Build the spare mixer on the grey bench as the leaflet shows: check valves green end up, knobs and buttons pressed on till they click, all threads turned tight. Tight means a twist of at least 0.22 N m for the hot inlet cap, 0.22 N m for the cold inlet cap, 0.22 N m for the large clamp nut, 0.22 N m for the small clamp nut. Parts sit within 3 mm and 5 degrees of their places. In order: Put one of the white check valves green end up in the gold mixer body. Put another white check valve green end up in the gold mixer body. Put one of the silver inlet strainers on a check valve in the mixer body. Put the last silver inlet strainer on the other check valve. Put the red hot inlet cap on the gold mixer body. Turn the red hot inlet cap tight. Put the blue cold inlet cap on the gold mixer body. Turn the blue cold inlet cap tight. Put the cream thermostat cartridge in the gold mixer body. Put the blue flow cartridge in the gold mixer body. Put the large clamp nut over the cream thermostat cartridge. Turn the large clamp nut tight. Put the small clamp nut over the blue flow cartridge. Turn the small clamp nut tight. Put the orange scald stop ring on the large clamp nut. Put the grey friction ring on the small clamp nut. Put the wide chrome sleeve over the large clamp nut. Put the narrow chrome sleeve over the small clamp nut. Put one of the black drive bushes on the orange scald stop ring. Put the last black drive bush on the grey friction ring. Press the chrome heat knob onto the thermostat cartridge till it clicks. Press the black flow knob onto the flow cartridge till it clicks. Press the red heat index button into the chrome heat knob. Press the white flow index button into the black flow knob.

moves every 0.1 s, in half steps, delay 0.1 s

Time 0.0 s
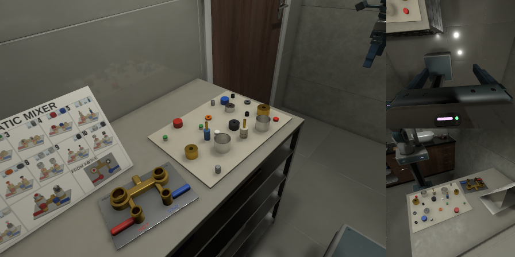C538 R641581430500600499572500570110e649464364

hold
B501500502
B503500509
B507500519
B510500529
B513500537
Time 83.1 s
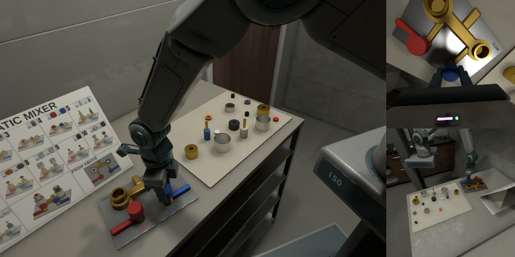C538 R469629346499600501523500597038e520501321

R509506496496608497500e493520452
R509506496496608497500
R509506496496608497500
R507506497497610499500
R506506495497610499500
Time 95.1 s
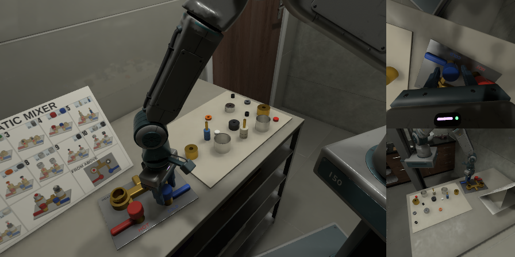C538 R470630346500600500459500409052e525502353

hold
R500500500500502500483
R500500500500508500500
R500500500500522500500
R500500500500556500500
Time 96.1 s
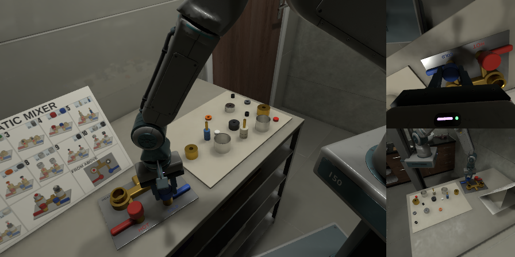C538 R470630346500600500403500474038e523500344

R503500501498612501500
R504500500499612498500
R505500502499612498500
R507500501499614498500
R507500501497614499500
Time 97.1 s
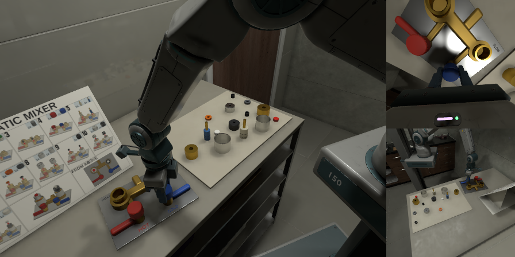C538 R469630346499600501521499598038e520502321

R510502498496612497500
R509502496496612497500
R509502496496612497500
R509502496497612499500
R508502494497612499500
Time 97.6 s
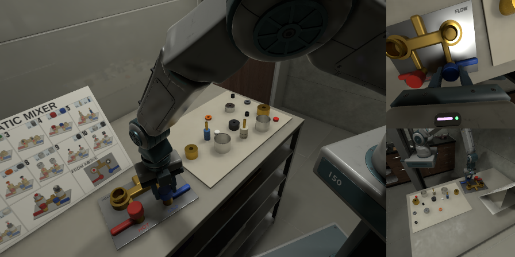C538 R469630347500600501594500533038e518506310

R506502495497612499500
R506502495497612499500
R506502495497610499500e498526463
R505502496497610499500e498526463
R505502496497610499500
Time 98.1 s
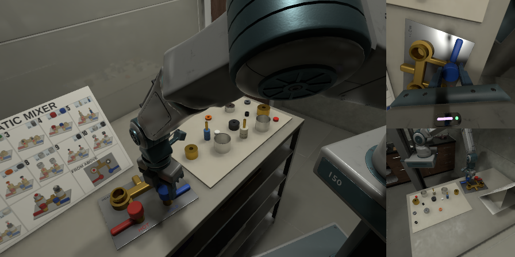C538 R470630347500600501578500438038e518512300

R505502496497596499500
R505502496497580499500
R503502496497560499500
R503502496497544499500
R503502496497524499500
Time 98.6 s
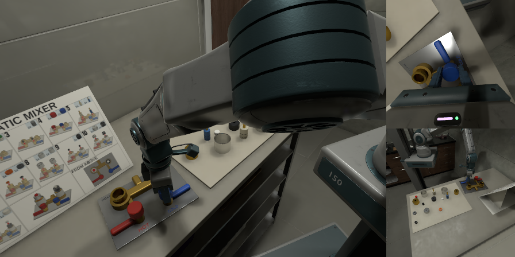C538 R470630346500600501516501401038e517517294

hold
hold
R503502496497490499514
R503502496497478499500e501498502
R502500499500444500500
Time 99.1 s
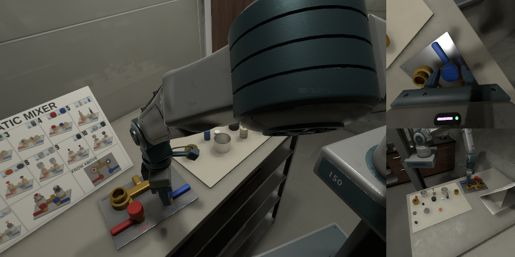C538 R470630346500600500513500401052e517517294

R501500502500412500500
R501500502500396500500
R500500500500392500500
R499500498500392500500e502478528
R500498500500392500500
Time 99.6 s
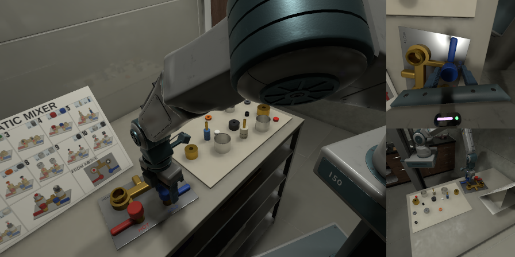C538 R470630346500600500582500442052e518513299

R500498500500392500500
R500498500501392502500
R500500500501394502500
R500500500500394500500
R500498500500392500500e503484534
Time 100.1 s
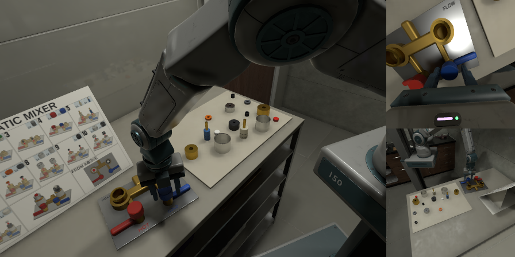C538 R470630346500600500594500535052e518507308

R500498500500392500500
R500500500502392499500
R498500501501394502500
R500500500501394502500
R501498502500392500500
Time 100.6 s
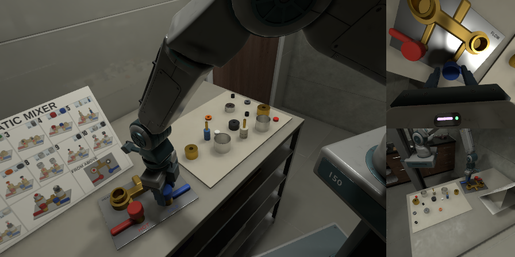C538 R470630346500600500524500597052e519503318

R500498500502392499500
R500500500502394499500
R500500500500394500500
R500498500500394500500
R501498502501394502500
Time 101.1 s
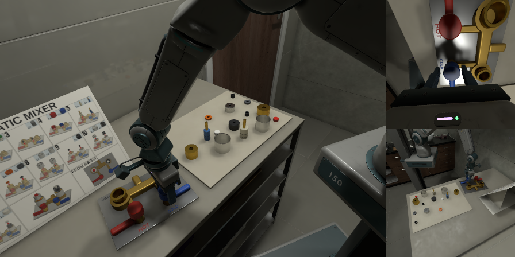C538 R470630346500600500433500574052e521500330

R500500500501400502500e505498533
R500500500500436500500
R500500500500476500500
hold
R500500500
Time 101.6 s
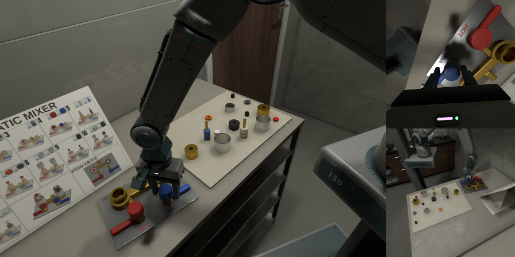C538 R470630346500600500403500525052e522499337

R500500500500502500480
R500500500500508500500
R500500500500522500500
R504500498499558498500
R504500498499592498500
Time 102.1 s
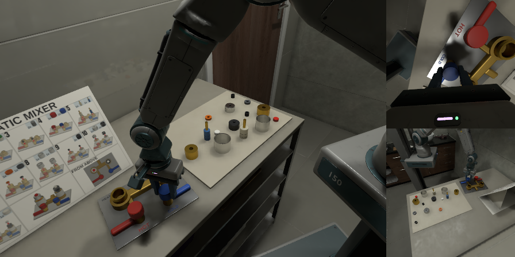C538 R470630346500600500407500536038e522499336

R504500498499610498500
R504500498497614499490
R504502498497616499500
R505502497497616499500
R505502497497616499500e495512452
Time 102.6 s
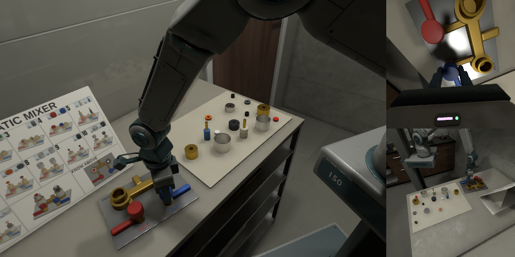C538 R470630346499600501478499598038e520500326

R505502497497614499500
R505502497497614499500
R505502497497612499500
R505502497497600499500
R505502497496582500500
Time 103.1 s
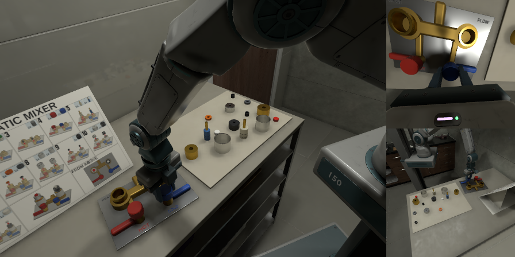C538 R470630346500600502571499571038e519504314

R505502497496564500500
R504502498497548499500
R503502501497528499500
hold
hold
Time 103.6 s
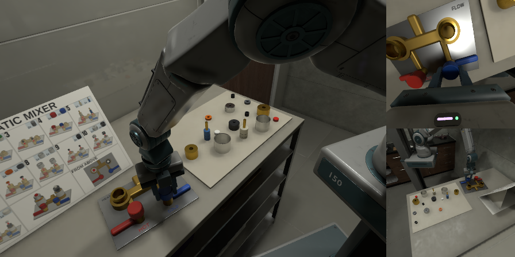C538 R470630346500600500593500537038e519506309

R503502501500506500513
hold
hold
hold
R500496500
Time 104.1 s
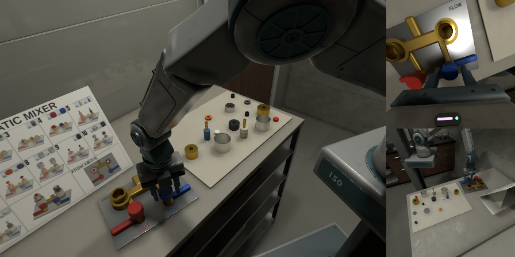C538 R470630346500600501594500535051e518506309

R500482500
R503466501
R515452513
R530446530500500500497e524456509
R553454555e525454526
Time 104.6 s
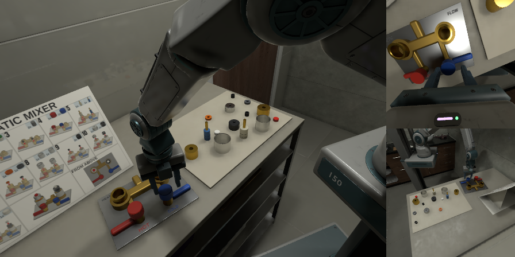C538 R472622348500600500594500535050e521502309

R572466572e524456542
R582480583e523460553
R584486584500500500497e521466559
R584490584
R582490585
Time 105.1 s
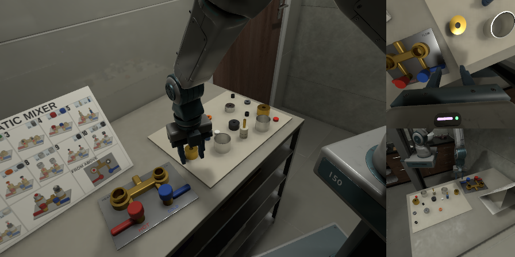C538 R491615367499600500594501535045e528490320

R582490585
R584492584
R583490582
R583490582
R582490583
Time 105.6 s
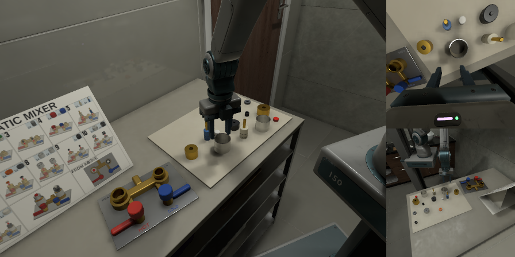C538 R513613389499600500594501535045e534484337

R581494581501498497500
R574498576
R565504567500500500500e516506552
R549516552
R534526535
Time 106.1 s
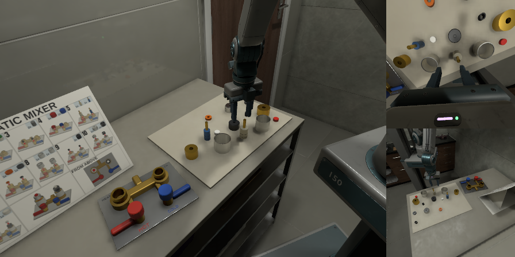C538 R533612408500600500594500535045e541483353

R517524516
R504516505
R500508500
hold
hold
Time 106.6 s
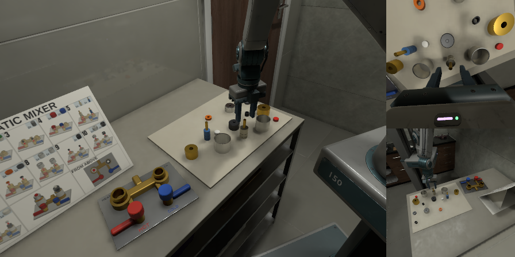C538 R536617411500600500594500535045e541486360

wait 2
R500510500
R499524503
R499540503
R498548501
R500548500
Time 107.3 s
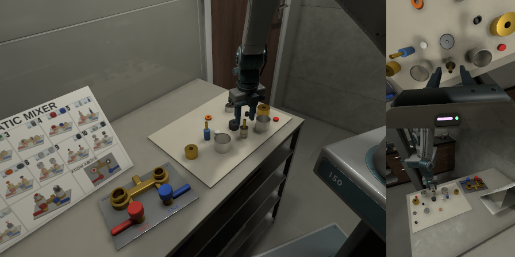C538 R536622412500600500594500535045e539489363

R500540500
R500524500
R500512500
hold
R500502500
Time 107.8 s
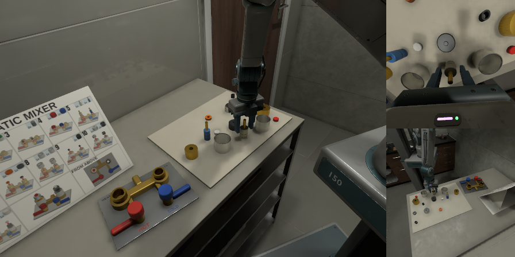C538 R536630412500600500594500535045e538495368

R500500500500500500460
R502500499500500500460
R502500499500500500471
hold
hold
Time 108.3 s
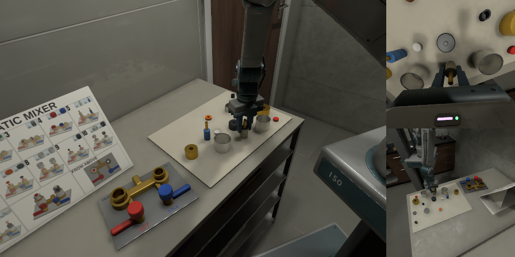C538 R536631412500600500594500535029e538495368

hold
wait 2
R499484498
R496468497
R484444490500496500500
R471430481500494500500
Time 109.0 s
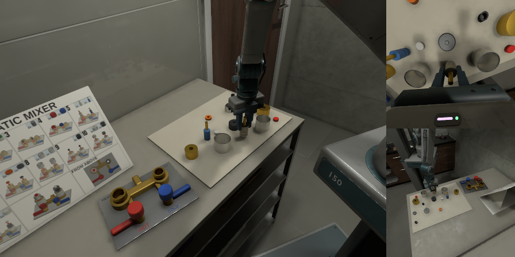C538 R535626411500600500594500535029e538493366

R445434464500490500500
R426450451500488500500
R413470444500486500500
R410484441500486500500
R407494440500486500500e466514439
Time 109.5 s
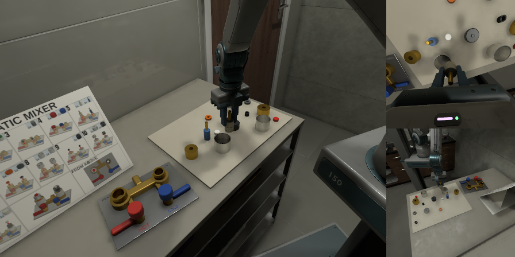C538 R518613400500600500589500545029e537485349

R405496439500486500500e465518441
R406498438500486500500
R407496440500486500500
R410498441500486500500
R407498440500486500500
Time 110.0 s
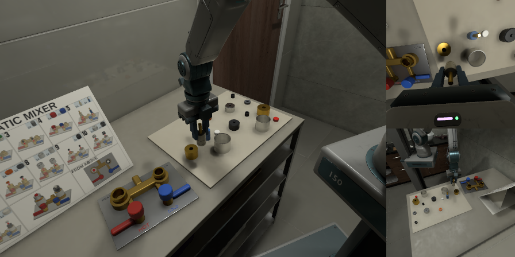C538 R493612385500600500583500556029e529489335

R407498440500486500500
R407496440499486503500
R407496440499486503500
R407496440500486500500
R406496438500486500500
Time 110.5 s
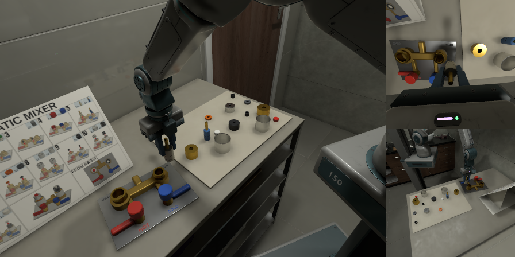C538 R469611369500600500575500566029e523496325

R407498440501486502500
R412498445501486502500e474550477
R414500446498486501500e474556482
R420504449498486501500
R431510458500488500500
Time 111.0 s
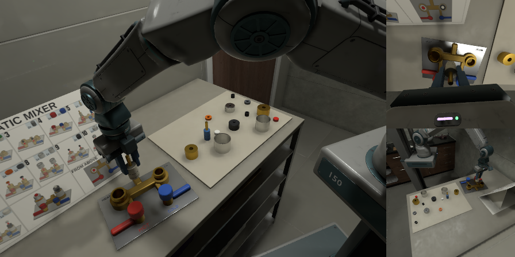C538 R446611354501600500566500575029e516509319

R450520469501492502500
R467528478
R484524490
R495516498
hold
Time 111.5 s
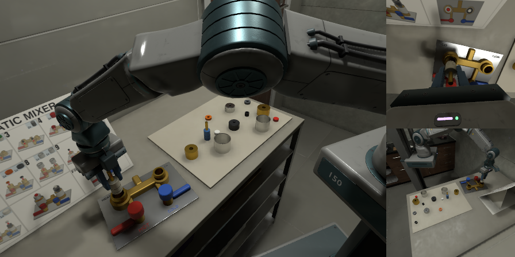C538 R436617347500600500562500578029e511521318

hold
hold
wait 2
R498510501
R497520504
R497522504
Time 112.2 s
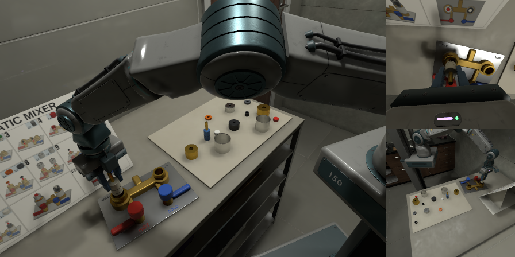C538 R436619348500600500562500578029e511522319

R498520501
R500526500
R500536500
R500534500
R500522500
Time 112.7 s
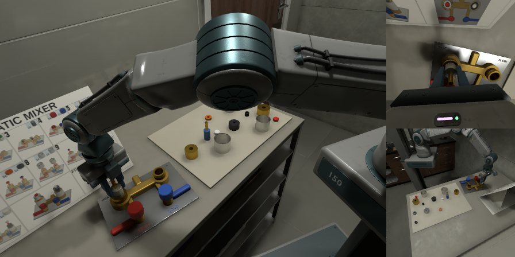C538 R435626348500600500562500578029e509527320

hold
hold
R500502500
hold
R500502500500500500514
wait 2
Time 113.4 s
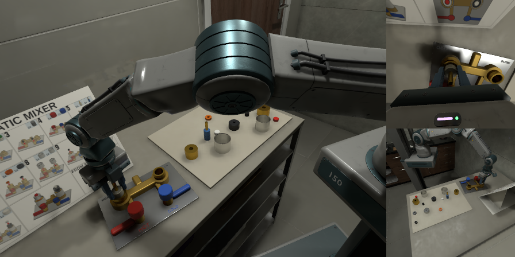C538 R435628348500600500562500578042e509529320

hold
R500498500
R500484500
R500466500
R502440499
R504426503
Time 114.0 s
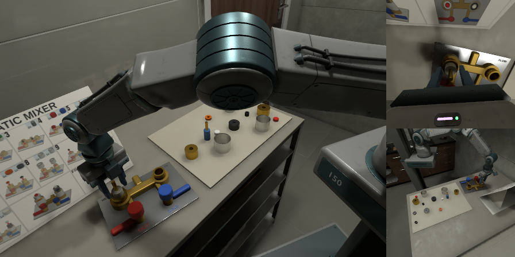C538 R435624348500600500562500578043e509526320

R519430517
R537446536499498498497
R558464557
R575480573500500500500e526440517
R585492581
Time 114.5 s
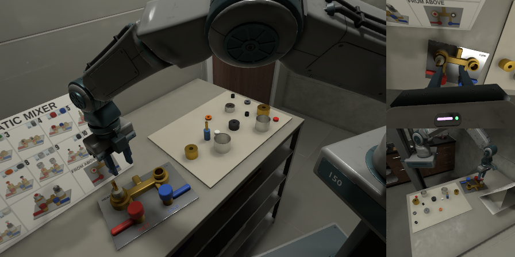C538 R444609357500600500561500579040e514512321

R585498581
R584504579
R584504579
R584502579
R585502581502498499500
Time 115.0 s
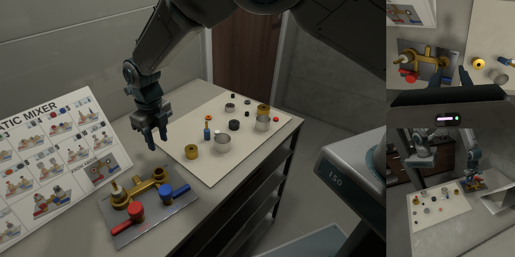C538 R466609378499600500562501579040e521500330

R585502581
R583502580
R582502579e521488548
R578504576
R573508569
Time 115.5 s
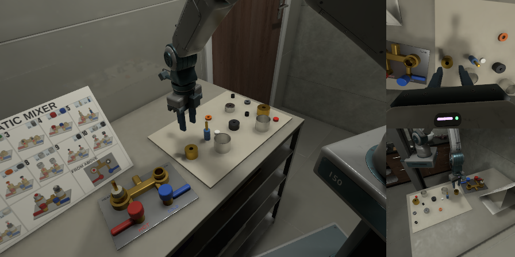C538 R488610399500600500561500579040e527493343

R565514562
R549524547
R532532531
R516528515
R504516505
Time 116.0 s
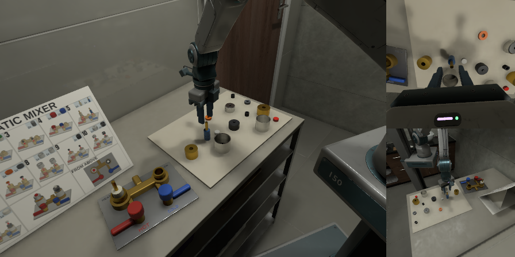C538 R502616411500600500561500579040e531494354

R500506500500498500500
hold
hold
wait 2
R498510501
R496524502
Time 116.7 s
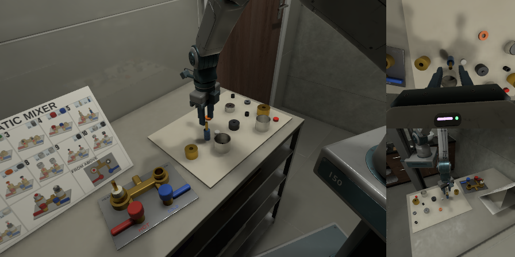C538 R502617411500600500560500580040e530495356

R498540501
R500548500
R500548500
R500540500
R500526500
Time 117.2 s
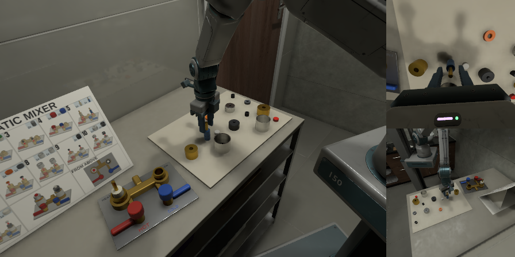C538 R501627411500600500560500580040e528501359

R500512500
hold
hold
R500500500500500500461
hold
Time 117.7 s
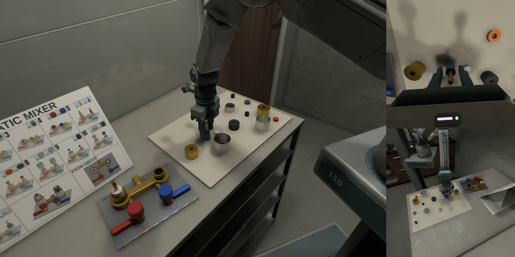C538 R501630412500600500560500580040e527504361

hold
hold
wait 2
R500486500
R496472495
R483454479
